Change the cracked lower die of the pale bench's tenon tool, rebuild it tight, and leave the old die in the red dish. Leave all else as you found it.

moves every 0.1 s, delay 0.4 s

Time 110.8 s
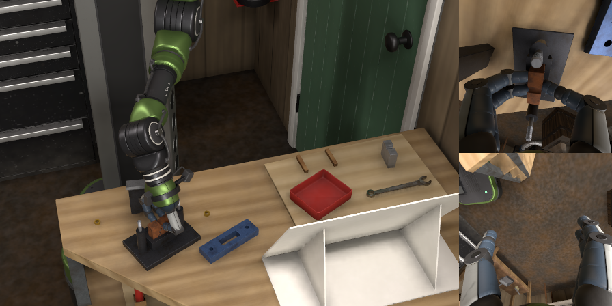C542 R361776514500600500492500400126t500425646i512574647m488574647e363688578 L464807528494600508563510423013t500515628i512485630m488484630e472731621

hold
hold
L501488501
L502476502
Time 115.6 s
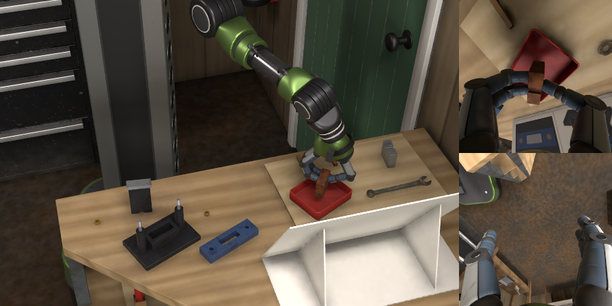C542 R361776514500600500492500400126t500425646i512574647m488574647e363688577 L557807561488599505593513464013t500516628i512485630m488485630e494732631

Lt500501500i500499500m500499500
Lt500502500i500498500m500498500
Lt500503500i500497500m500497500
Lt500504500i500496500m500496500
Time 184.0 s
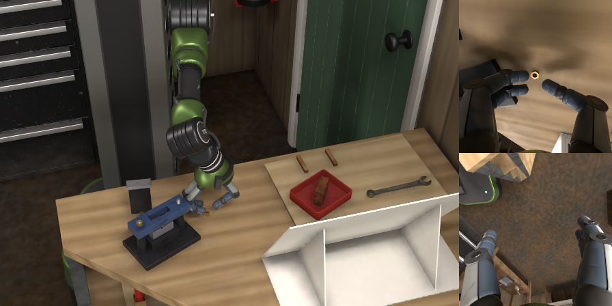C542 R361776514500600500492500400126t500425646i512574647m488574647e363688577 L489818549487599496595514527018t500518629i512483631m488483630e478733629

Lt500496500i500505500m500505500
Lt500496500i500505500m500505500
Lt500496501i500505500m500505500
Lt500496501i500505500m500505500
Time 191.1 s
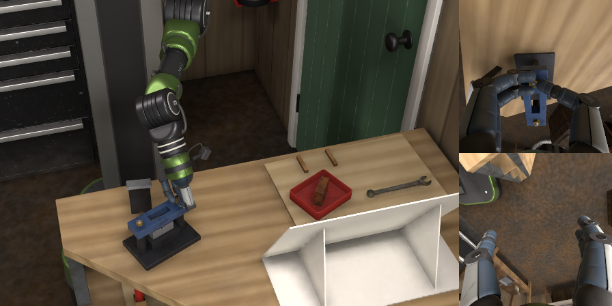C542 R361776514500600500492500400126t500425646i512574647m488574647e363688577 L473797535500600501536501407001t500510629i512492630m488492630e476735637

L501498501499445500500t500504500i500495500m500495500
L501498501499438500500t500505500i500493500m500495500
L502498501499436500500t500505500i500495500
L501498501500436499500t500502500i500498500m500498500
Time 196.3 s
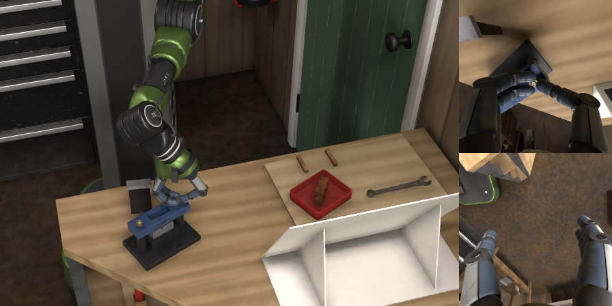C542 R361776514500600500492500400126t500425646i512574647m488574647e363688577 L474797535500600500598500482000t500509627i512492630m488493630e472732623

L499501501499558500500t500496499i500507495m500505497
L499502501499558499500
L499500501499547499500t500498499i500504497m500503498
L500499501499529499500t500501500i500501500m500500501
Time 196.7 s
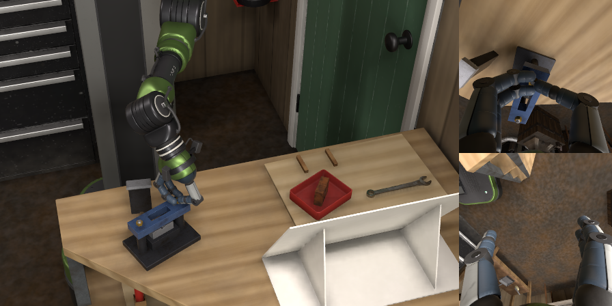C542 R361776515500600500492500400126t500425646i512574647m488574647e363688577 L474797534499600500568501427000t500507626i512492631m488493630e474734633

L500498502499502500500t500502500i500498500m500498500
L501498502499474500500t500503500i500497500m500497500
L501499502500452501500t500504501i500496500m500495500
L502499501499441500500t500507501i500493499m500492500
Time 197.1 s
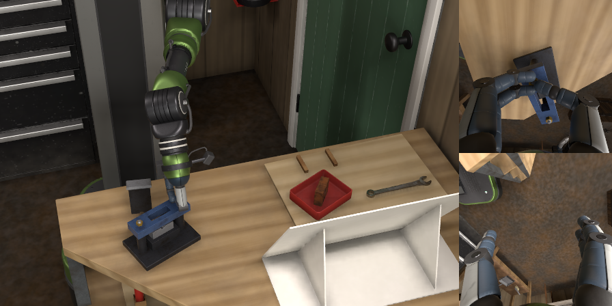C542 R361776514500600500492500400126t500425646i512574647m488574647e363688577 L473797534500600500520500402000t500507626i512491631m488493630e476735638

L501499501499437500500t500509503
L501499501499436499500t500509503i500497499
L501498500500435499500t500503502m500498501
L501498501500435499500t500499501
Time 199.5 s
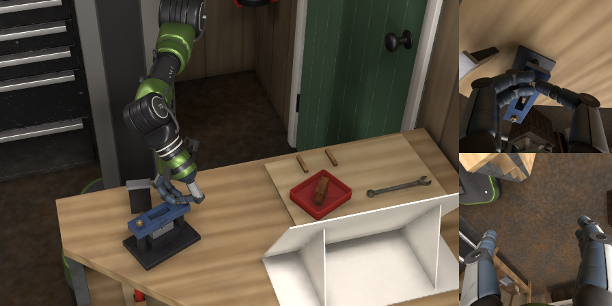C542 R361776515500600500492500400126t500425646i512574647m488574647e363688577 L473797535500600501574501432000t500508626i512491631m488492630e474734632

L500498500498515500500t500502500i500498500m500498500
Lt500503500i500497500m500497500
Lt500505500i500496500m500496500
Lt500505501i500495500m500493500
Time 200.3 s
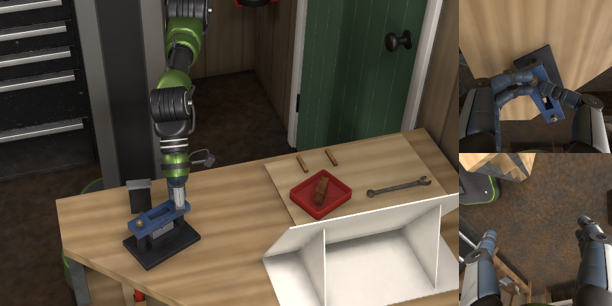C542 R361776514500600500492500400126t500425646i512574647m488574647e363688577 L473797534500600500516500401008t500513627i512486631m488488630e476735639

L500500502500464500500
L500500502500450500500
L501499501500445499500
L501498500499443499500
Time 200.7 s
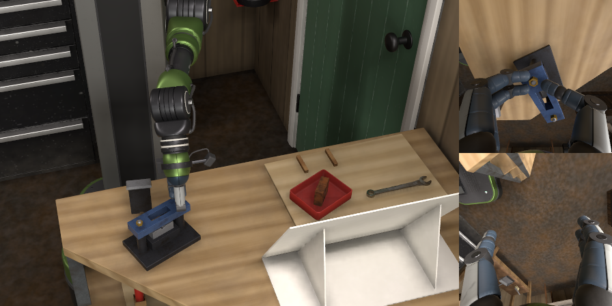C542 R361776514500600500492500400126t500425646i512574647m488574647e363688577 L473796534500600500522500402015t500517629i512484631m488484630e476735638

L501498500499442499500t500496500i500505499m500504500
L501498501500442499500m500505500
L501499501500445500500t500496500i500505500
L501499502500461500500t500496500i500505500m500505500
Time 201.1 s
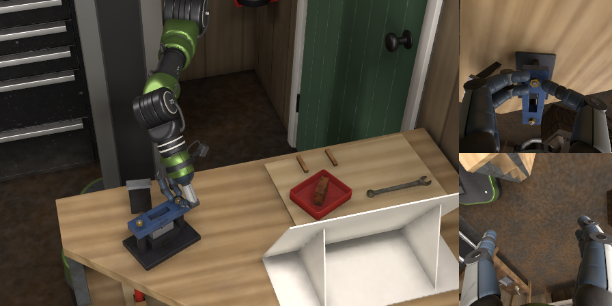C542 R361776514500600500492500400126t500425646i512574647m488574647e363688577 L473797535499600500573501432016t500517629i512484631m488484630e474734633

Lt500496500i500505500m500505500
L500500502t500496500i500505500m500505500
L500502502t500501500i500505500m500501500
Lt500498499i500502499m500502499
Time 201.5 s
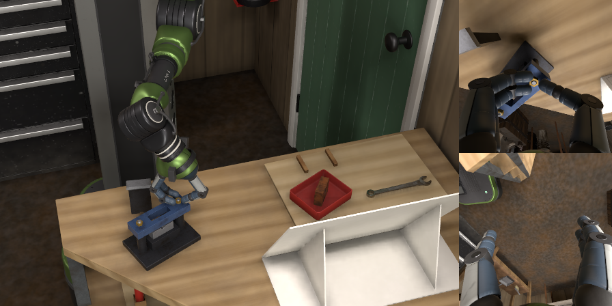C542 R361776514500600500492500400126t500425646i512574647m488574647e363688577 L474797535500600499599500487005t500512629i512489631m488489630e472732623

L501502501501503500500t500494496i500504497m500504497
L501502501501519500500t500490494i500506496m500507496
L500502500500537500500t500490494i500507495
L500502500500551500500i500508495m500508496
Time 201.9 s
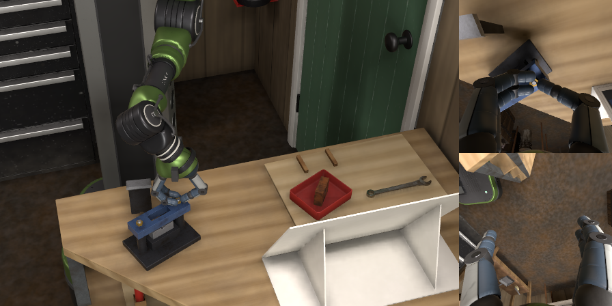C542 R361776514500600500492500400126t500425646i512574647m488574647e363688578 L474797535500600499600500493002t500511629i512492631m488491631e472731622

L500502500499556500500t500495498
L500502500499558500500i500509494m500508495
L499502501499558499500
L499502501499559499500
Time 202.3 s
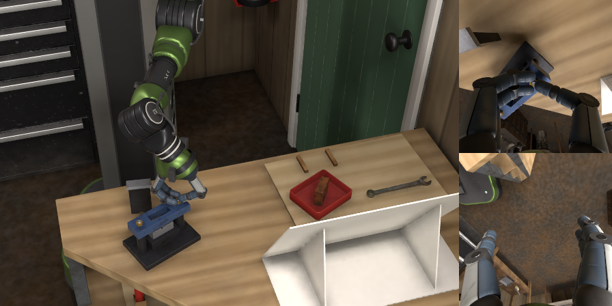C542 R361776514500600500492500400126t500425646i512574647m488574647e363688577 L474797535500600500592500462000t500507626i512491631m488491631e473733627

L499501501499555499500t500496499i500507496m500506497
L500500501499539500500t500499500i500502499m500502499
L500499501499518500500t500501500i500499500m500499500
L500499501499487500500t500502500i500498500m500498500
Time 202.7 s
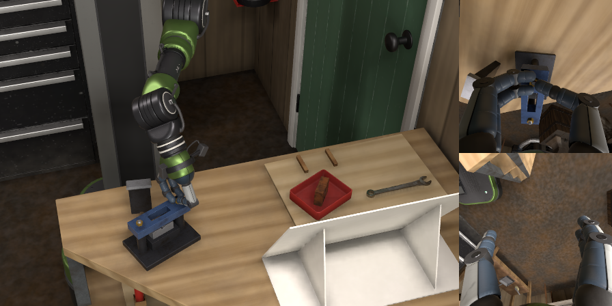C542 R361776515500600500492500400126t500425646i512574647m488574647e363688577 L473797535500600501548501412000t500508626i512492631m488491631e475735636

L501499501499462500500t500504500i500496500m500496500
L501499501499445500500t500505500i500495500m500495500
L501499501499438500500t500508502i500494500m500494500
L501499501499436500500t500508503m500496500
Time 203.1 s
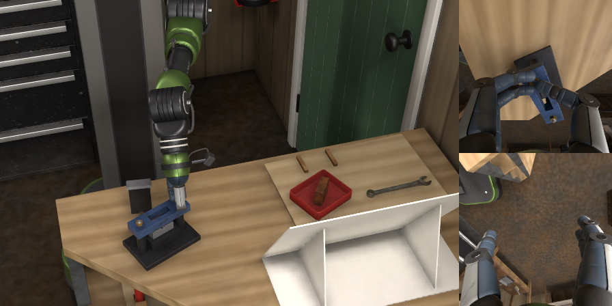C542 R361776514500600500492500400126t500425646i512574647m488574647e363688577 L473797535500600500523500403000t500508626i512491631m488491631e476735638

L501498501500436500500t500505503
L501498501500436499500t500501502
L500498501500435499500t500497501i500505500m500505500
L500499502501435500500t500495500i500506499
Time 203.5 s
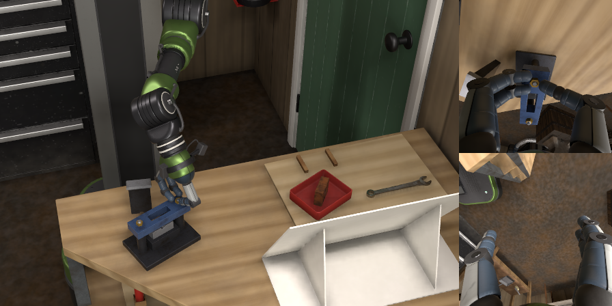C542 R361776514500600500492500400126t500425646i512574647m488574647e363688577 L473797535499600500578501438014t500516628i512485631m488485631e474734632

L500498502501439500500t500495500m500505500
L500498502501457500500t500495500i500506500m500505500
Lt500495500i500505500m500501500
L500501502t500495500i500505500
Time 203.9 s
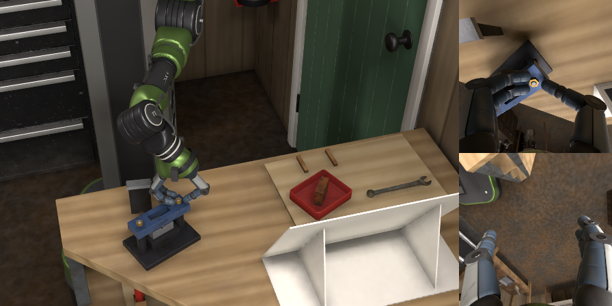C542 R361776514500600500492500400126t500425646i512574647m488574647e363688577 L474797535500600499600500509010t500515630i512488631m488487631e471731620

L501502501t500498498i500501498m500503498
L500503501t500497497i500502498m500504498
L500502501500503500500t500496497i500503498m500505498
L500502501500521500500
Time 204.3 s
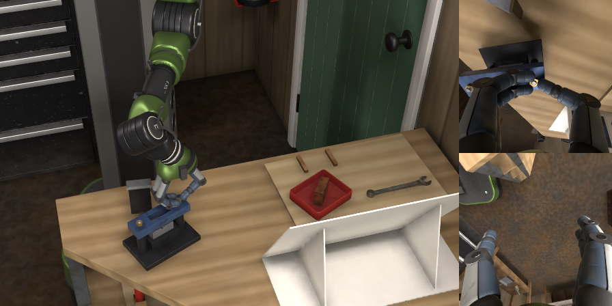C542 R361776514500600500492500400126t500425646i512574647m488574647e363688578 L474796536501600499589500545003t500511630i512492632m488489631e471728613

L500502500500541500500
L501501500500556500500
L500501500500563500500
L500501500500565500500
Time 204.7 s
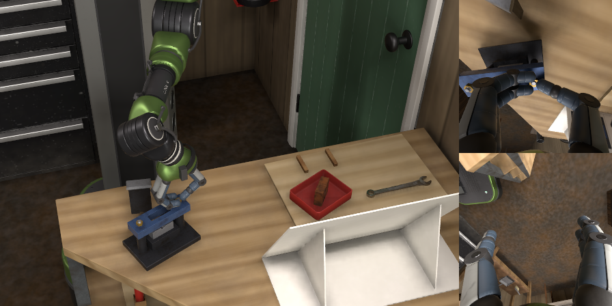C542 R361776514500600500492500400126t500425646i512574647m488574647e363688578 L474797535500600499592500539001t500510629i512492630m488491630e471728614

L500502500500566499500
L500501500499565499500
L499501500499565499500
L499501500499565500500
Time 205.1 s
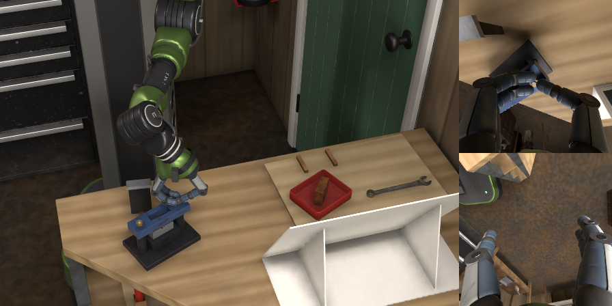C542 R361776515500600500492500400126t500425646i512574647m488574647e363688577 L474797535499600500596501473001t500510629i512492630m488491630e472732625

L499501500498562500500
L499499500498544500500t500499499i500500499m500501499
L499498501t500504500i500495500m500496500
Lt500507500i500492500m500493500
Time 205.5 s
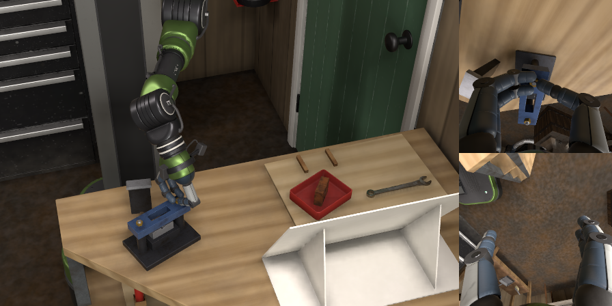C542 R361776514500600500492500400126t500425646i512574647m488574647e363688577 L473797535500600501552501415001t500510629i512492630m488491630e475735635

L500498501499503500500t500506501i500492501
hold
Li500498500
L500499501
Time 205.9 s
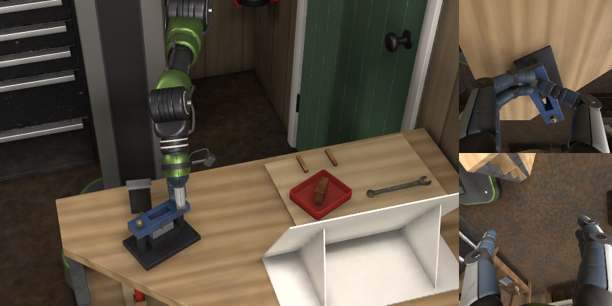C542 R361776514500600500492500400126t500425646i512574647m488574647e363688577 L473797535500600500517500401008t500514629i512489630m488488630e476735639

hold
L500500501500489500500
L500500501500470500500
L500499501500453500500
L501499501500443500500
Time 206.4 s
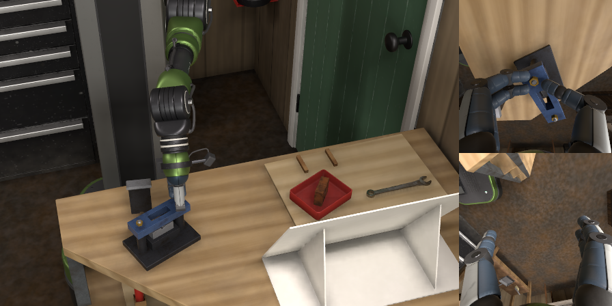C542 R361776514500600500492500400126t500425646i512574647m488574647e363688577 L473796535500600500516500401015t500517630i512484630m488484630e476735639

L501498501499440500500
L501499501499439499500
L501499501500439499500t500495500i500505500m500505500
L501499501500439499500
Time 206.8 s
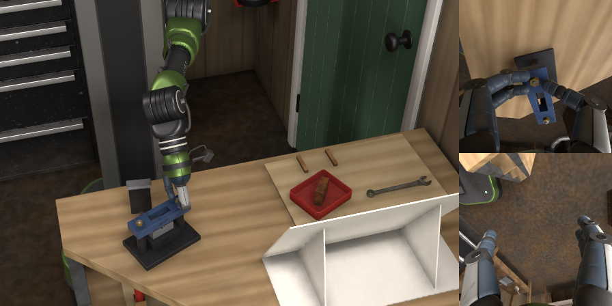C542 R361776514500600500492500400126t500425646i512574647m488574647e363688577 L473797535499600500549501413016t500517630i512484630m488484630e475735635

L501498501500449499500t500495500i500505500m500505500
L500498501501468500500t500495500i500505500m500505500
L500500502501486500500t500495500i500505500m500505500
L500502502t500500499i500505500m500505500
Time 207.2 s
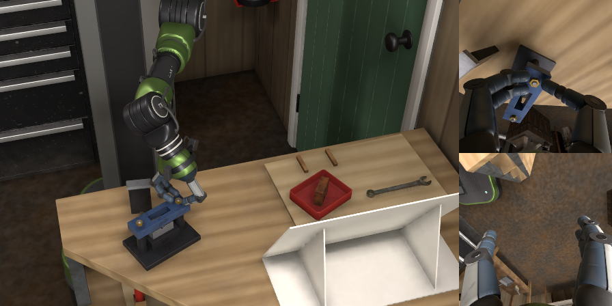C542 R361776514500600500492500400126t500425646i512574647m488574647e363688577 L474797535499600499594500466011t500515630i512486630m488486630e472732625

Lt500501499i500505500m500501500
Lt500495497i500503498m500502498
L501502501500511500500t500490495i500504497m500505497
L501502501500530500500t500488493i500506495m500507496
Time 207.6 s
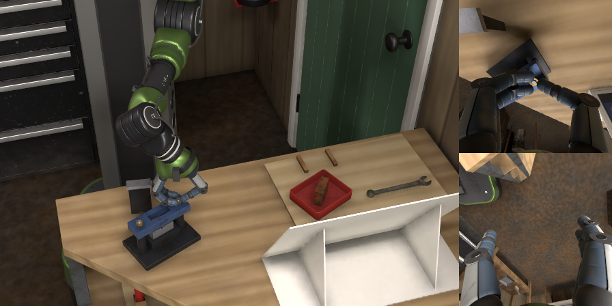C542 R361776514500600500492500400126t500425646i512574647m488574647e363688578 L474796535500600499600500502002t500510630i512491631m488491631e471731620

L500502500500548500500t500490494i500507495
L500502500500558500500t500493496
L499502500500561500500t500492496
L499502501500562500500
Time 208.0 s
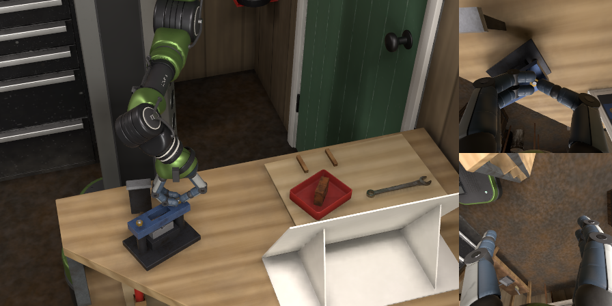C542 R361776514500600500492500400126t500425646i512574647m488574647e363688577 L474797535500600499600500496000t500508627i512491631m488492631e472731622

L499502501499562499500
L499502501499562499500
L499501501498551499500t500496498i500504498m500504498
L500499501498532500500t500501500i500501500m500501500
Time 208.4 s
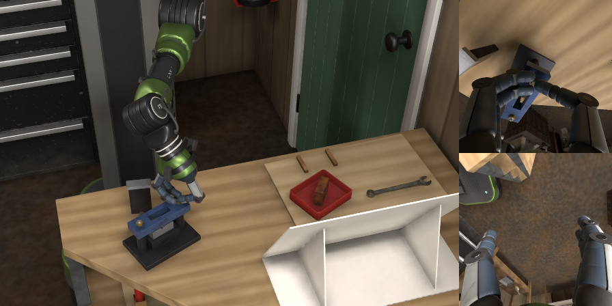C542 R361776515500600500492500400126t500425646i512574647m488574647e363688577 L474797535499600500578501437000t500507627i512491631m488492631e474734632

L500499501499504500500t500502500i500498500m500498500
L501499502500474500500t500503500i500497500m500497500
L501499501500452500500t500504500i500495500m500495500
L501499501499441500500t500507501i500494500m500494500
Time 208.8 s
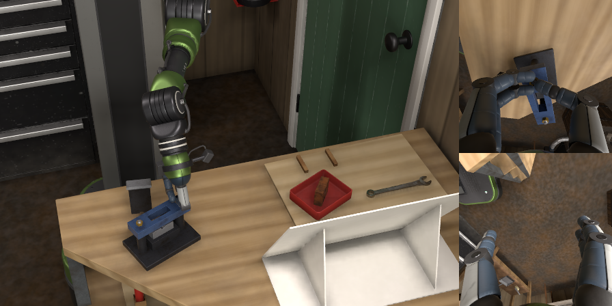C542 R361776514500600500492500400126t500425646i512574647m488574647e363688577 L473797535500600500523500403000t500507627i512491631m488492631e476735638

L501499501499437500500t500508502m500495500
L501499501499436499500t500507503
L501498501499435499500t500503502
L500498501500435499500t500500501
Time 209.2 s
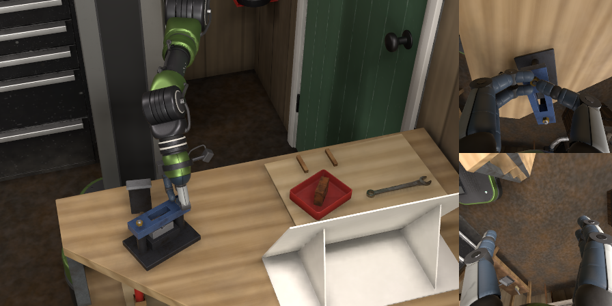C542 R361776514500600500492500400126t500425646i512574647m488574647e363688577 L473797535500600501550501414006t500511627i512487631m488488631e475735635

L500498501500435500500t500495500i500506499m500505500
L500498501501436500500t500495500
L500498502501447500500t500495500m500505500
L500498502501468500500t500495500i500505500m500505500
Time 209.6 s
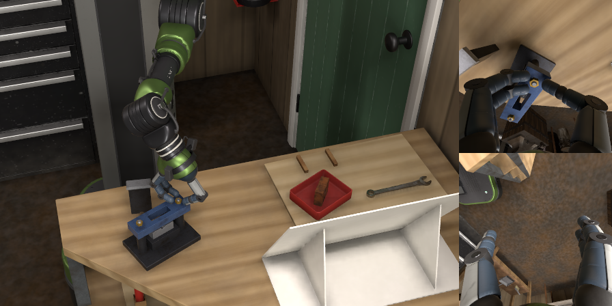C542 R361776514500600500492500400126t500425646i512574647m488574647e363688577 L474797535499600499596500471017t500518630i512484631m488484631e472732625

L500500502501486500500t500495500i500505500m500505500
L500501501t500499500i500500501m500501500
L501503501t500497497i500502498m500503498
Lt500493494i500505496m500505496
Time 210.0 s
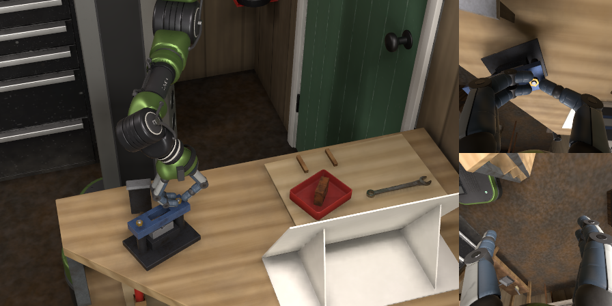C542 R361776514500600500492500400126t500425646i512574647m488574647e363688578 L474797535500600499592500539006t500512630i512489630m488489631e471728614

L501502501500511500500t500491493i500507495m500507495
L501502500500532500500t500494497i500506496m500506497
L500502500500550500500i500507496
L500502500500561500500
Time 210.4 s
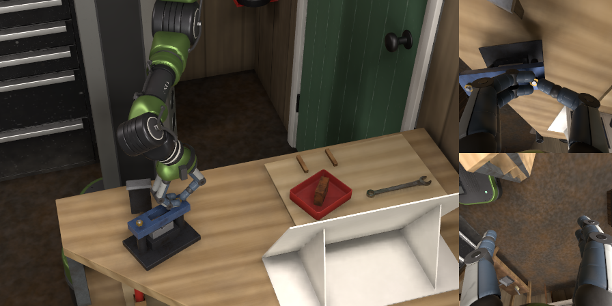C542 R361776514500600500492500400126t500425646i512574647m488574647e363688578 L474797535500600500589500545002t500510629i512491630m488491630e471728613

L500502500500564500500i500508495m500507497
L500502500500565500500
L500502500500565500500
L499502500499566499500
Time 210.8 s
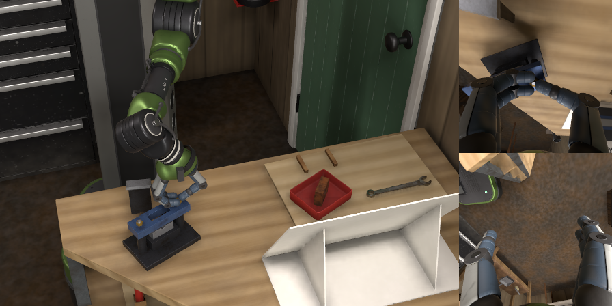C542 R361776514500600500492500400126t500425646i512574647m488574647e363688577 L474797535500600500599500510000t500508627i512491630m488492630e471731620

L499502500499566499500
L499502500499566500500
L499501500498554500500t500497499i500504497m500503498
L499499500498533500500t500499500i500499500m500500501
